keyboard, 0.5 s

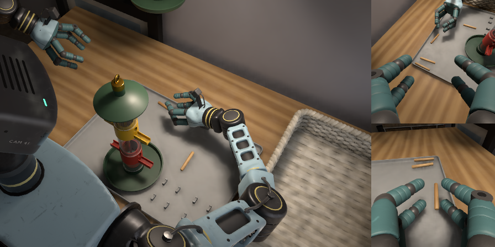R -20 908 728, -72 36 59, 64 1 77, 23, tips 18 -20 131, 19 19 131, -19 19 131, -19 -19 131. L -288 755 793, 78 62 -8, -10 0 -99, 60, tips 19 38 131, 19 -38 131, -19 -38 131, -19 38 131. Base. Camera 970, 1 81 59, 100 -1 0

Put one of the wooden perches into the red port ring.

R> a7 f22 w6 x1 L> s1
